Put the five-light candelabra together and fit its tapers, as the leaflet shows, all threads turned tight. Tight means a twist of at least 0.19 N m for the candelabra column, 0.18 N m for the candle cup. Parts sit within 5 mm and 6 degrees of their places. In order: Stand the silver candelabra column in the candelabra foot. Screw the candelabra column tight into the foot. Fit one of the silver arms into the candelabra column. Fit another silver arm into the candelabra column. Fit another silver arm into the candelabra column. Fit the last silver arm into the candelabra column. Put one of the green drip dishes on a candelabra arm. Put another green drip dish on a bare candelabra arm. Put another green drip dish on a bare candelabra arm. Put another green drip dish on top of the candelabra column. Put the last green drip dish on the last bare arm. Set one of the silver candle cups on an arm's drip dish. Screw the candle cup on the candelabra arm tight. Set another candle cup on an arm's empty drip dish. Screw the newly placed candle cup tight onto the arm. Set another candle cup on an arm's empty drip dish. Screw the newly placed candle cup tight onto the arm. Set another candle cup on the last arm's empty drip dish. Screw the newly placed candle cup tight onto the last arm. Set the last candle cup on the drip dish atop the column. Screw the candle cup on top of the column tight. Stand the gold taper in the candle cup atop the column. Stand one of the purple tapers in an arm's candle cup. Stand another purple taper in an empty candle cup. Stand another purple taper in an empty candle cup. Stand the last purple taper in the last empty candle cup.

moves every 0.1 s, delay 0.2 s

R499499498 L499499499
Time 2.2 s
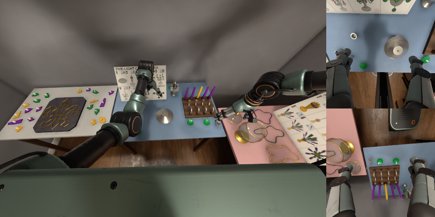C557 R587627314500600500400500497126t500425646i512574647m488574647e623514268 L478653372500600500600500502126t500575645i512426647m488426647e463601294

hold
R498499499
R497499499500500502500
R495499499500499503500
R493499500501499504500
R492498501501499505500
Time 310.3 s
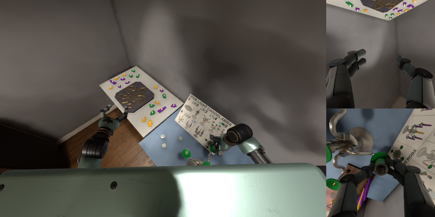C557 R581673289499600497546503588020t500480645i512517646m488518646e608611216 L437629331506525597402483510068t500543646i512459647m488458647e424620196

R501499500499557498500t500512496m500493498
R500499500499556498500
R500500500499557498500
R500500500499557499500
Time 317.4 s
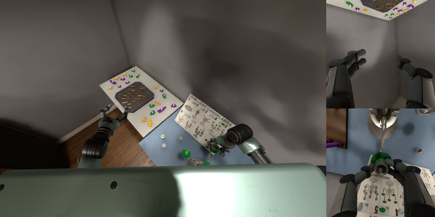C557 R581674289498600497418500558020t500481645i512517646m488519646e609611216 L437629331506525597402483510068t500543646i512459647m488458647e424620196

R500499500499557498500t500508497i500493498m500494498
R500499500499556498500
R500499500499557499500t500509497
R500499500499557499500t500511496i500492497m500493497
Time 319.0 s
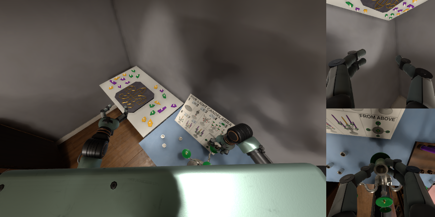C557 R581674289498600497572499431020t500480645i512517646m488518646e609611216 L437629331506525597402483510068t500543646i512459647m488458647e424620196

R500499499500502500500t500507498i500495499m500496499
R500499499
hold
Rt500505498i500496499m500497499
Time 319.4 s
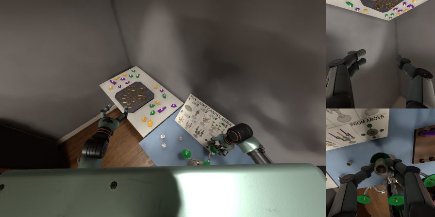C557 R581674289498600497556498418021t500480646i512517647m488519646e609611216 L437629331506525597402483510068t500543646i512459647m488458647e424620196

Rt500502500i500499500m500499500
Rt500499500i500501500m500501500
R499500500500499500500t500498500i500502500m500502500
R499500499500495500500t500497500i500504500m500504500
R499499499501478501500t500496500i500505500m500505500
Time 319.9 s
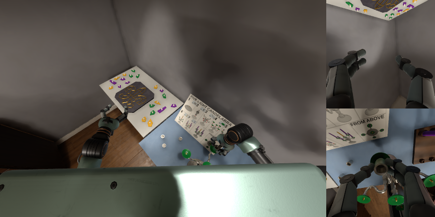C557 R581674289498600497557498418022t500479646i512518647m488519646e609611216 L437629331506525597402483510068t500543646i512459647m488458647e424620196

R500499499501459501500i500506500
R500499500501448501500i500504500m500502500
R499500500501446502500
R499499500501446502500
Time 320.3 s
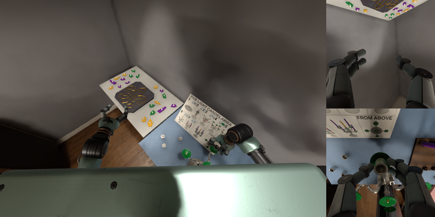C557 R581674289498600497585500447032t500475646i512524647m488524647e608611216 L437629331506525597402483510068t500543646i512459647m488458647e424620196

R500499499501446501500
R500499499501447501500
R500500499501446502500
R500499500501447502500
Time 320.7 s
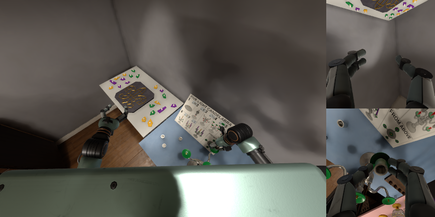C557 R581674289498600497599502513033t500475646i512525647m488524647e608611216 L437629331506525597402483510068t500543646i512459647m488458647e424620196

R500499500501446502500
R499499500501446501500
R499500499501447501500
R499500499501447502500
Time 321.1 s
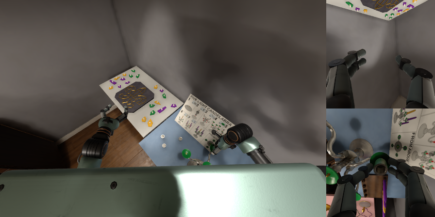C557 R581674289498600497561504579033t500475646i512525647m488524647e608611216 L437629331506525597402483510068t500543646i512459647m488458647e424620196

R500499500501446502500
R500499500501447501500
R500499500501447501500
R500499499501447502500
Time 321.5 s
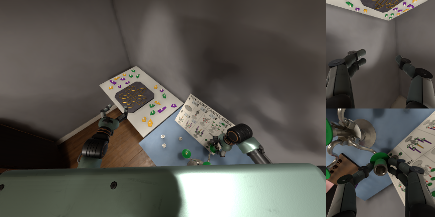C557 R581674289498600497477502597033t500475646i512525647m488524647e608611216 L437629331506525597402483510068t500543646i512459647m488458647e424620196

R500499499501446502500
R499500499501446502500
R499500500501445502500
R499499500501446502500
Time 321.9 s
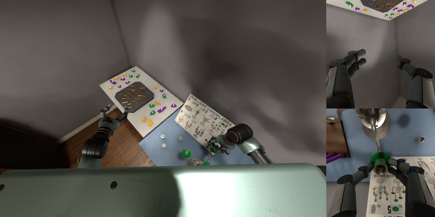C557 R581674289498600497422500562033t500475646i512525647m488524647e609611216 L437629331506525597402483510068t500543646i512459647m488458647e424620196

R500499500502446501500
R500499500502447501500
R500500499501446501500
R499499499501445502500
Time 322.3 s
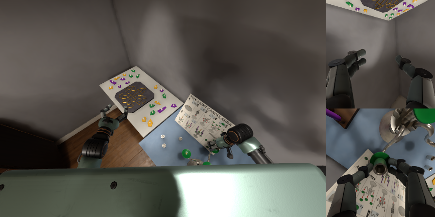C557 R581674289498600498401498488033t500475646i512525647m488524647e609610216 L437629331506525597402483510068t500543646i512459647m488458647e424620196

R499499500501447502500
R500499500501447501500
R500500500501446501500
R499500499501445501500
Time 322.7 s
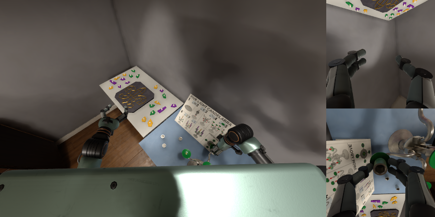C557 R581674289497600497438496422033t500475646i512525647m488524647e609610216 L437629331506525597402483510068t500543646i512459647m488458647e424620196

R499499499501449502500
R500499499501469501500
R500499500500488500500
R500499500500498500500
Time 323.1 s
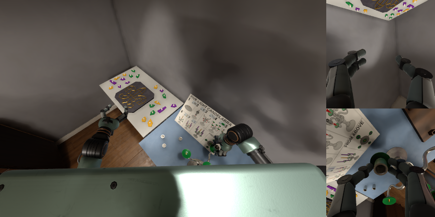C557 R581674289497600497516497401033t500475646i512525647m488524647e609611216 L437629331506525597402483510068t500543646i512459647m488458647e424620196

hold
hold
R499500499t500505499i500495499m500496500
Rt500506499i500494499m500495500
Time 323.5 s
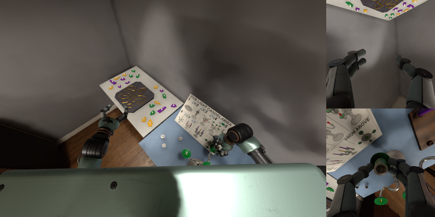C557 R581674289498600497520497402033t500475646i512525647m488524647e609611216 L437629331506525597402483510068t500543646i512459647m488458647e424620196

R499499499500501500500t500506500i500494500m500495500
R499499500500502500500t500499500i500495500m500495500
R499499500500507500500t500502499i500499499m500499499
R500500499500514499500t500508497i500496498m500496498
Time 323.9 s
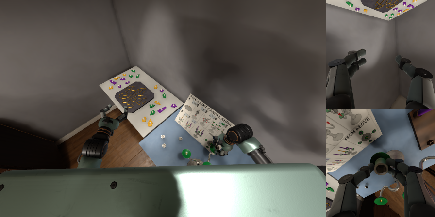C557 R581674289498600497520497402024t500479646i512520646m488520647e609611216 L437629331506525597402483510068t500543646i512459647m488458647e424620196

R500499499500531499500t500513495i500493497m500493497
R499499499499547499500t500512496i500492498m500492498
R499499500499555499500t500512496i500491497m500492498
R499500500499557498500t500507498i500494499m500496499
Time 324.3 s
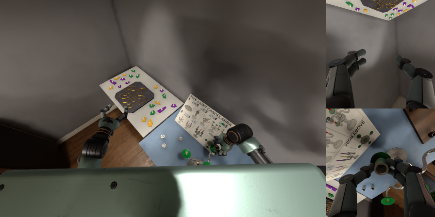C557 R581674289498600497487497401021t500481645i512519646m488518646e609610216 L437629331506525597402483510068t500543646i512459647m488458647e424620196

R499500499499557498500
R499499499499557499500t500508498
R499499498499556499500t500510497i500494498m500495499
R499500498499557499500t500511496i500493497m500494498
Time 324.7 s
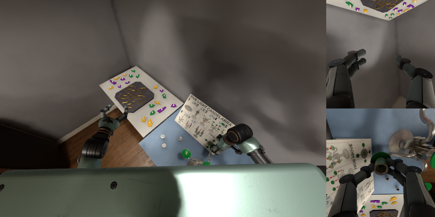C557 R581674289498600498425497434021t500480645i512519646m488517646e608611216 L437629331506525597402483510068t500543646i512459647m488458647e424620195

R499500499498557498500t500512496i500492497m500493498
R499500499498557498500
R499500499499557499500
R499500498499556499500
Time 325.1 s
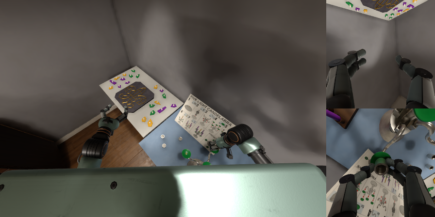C557 R581674289498600498400498510021t500480645i512519646m488517646e608611215 L437629331506525597402483510068t500543646i512459647m488458647e424620195

R499500498499557498500
R499499499499558498500
R499499499499558499500
R499499499499556499500
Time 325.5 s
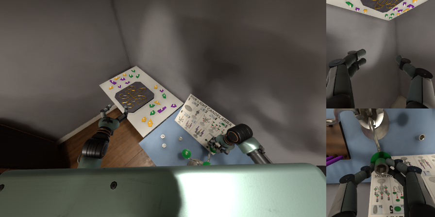C557 R581674289498600498440501580020t500481645i512519646m488517646e608611215 L437629331506525597402483510068t500543646i512459647m488458647e424620196

R499500500499557498500t500510496m500494498
R499500500499557498500t500511496i500491497m500493498
R500499500499557498500
R500499500499556499500
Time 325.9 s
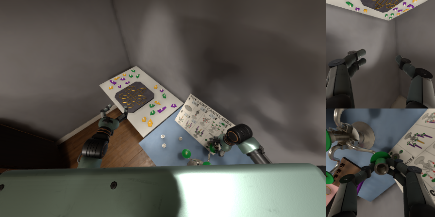C557 R580674289499600497518503598020t500481645i512519646m488517646e608612215 L437629331506525597402483510068t500543646i512459647m488458647e424620196

R500499501499556499500
R500499501499556498500t500510496i500492498m500494498
R500499501499556498500t500512496
R500499501499557498500
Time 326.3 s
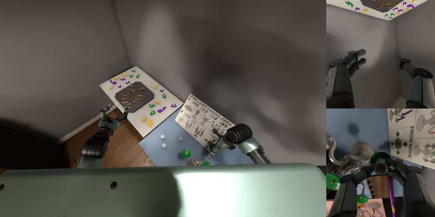C557 R581674288498600497590503544020t500480645i512519646m488517646e608612216 L437629331506525597402483510068t500543646i512459647m488458647e424620196

R500499500499557498500i500492497
R501499500499557498500
R501500500499556499500
R501500500499552499500
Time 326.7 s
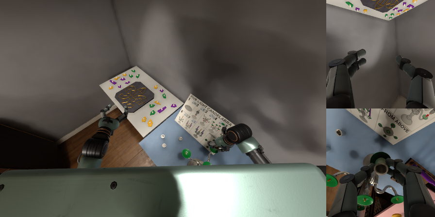C557 R580674289498600496596501473020t500480645i512519646m488517646e608612216 L437629331506525597402483510068t500543646i512459647m488458647e424620196

R501499500499534499500
R500499500500513499500
R500500500
hold
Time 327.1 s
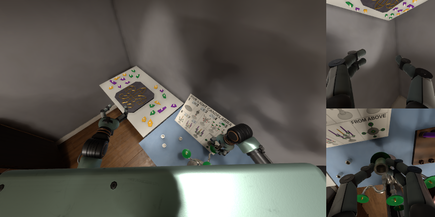C557 R581674289497600496557499418020t500481645i512519646m488517646e609611216 L437629331506525597402483510068t500543646i512459647m488458647e424620196

Rt500507497i500494498m500496499
Rt500508497
Rt500504498i500497499m500498499
R501499500t500501500i500499500m500499500
R502499500500499500500t500499500i500501500m500501500
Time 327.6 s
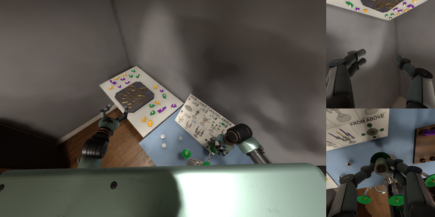C557 R581674289498600497556499417021t500480645i512519646m488518646e608611216 L437629331506525597402483510068t500543646i512459647m488458647e424620196

Rt500498500i500503500m500503500
R501500500500488500500t500497500i500504500m500504500
R500500500501467501500i500503500
R499500500501452502500t500498500i500501500
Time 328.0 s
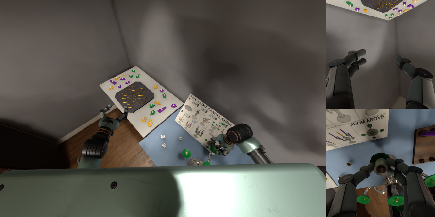C557 R581674289498600497558498418026t500478645i512521646m488520646e609611216 L437629331506525597402483510068t500543646i512459647m488458647e424620196

R499499499501446502500t500498500m500502500
R499499499501445502500i500501500
R499499499501446501500m500502500
R500499500501446501500
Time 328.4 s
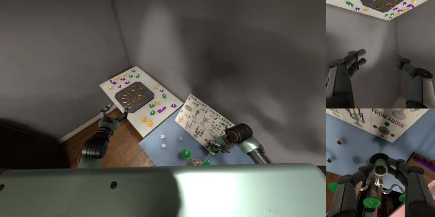C557 R581674289498600497596501474031t500475646i512523646m488523646e608611216 L437629331506525597402483510068t500543646i512459647m488458647e424620196

R500499500501446502500
R500500500501446502500
R500500499501446502500
R499499499501446501500
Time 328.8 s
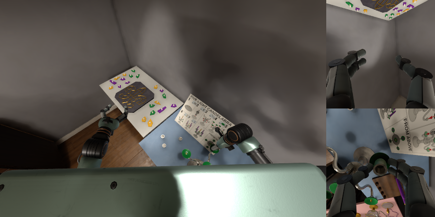C557 R581674289498600497587503550032t500475646i512524646m488524646e608611216 L437629331506525597402483510068t500543646i512459647m488458647e424620196

R499499499501446501500
R499499500501445502500
R500499500501446502500
R500499500501446502500
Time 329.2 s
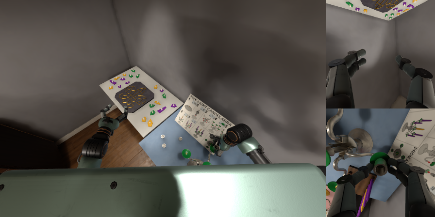C557 R581674289499600497526503597032t500475646i512524646m488524646e608612216 L437629331506525597402483510068t500543646i512459647m488458647e424620196

R500500499501446502500
R500500499502446501500
R500499499502445501500
R499499500501446502500
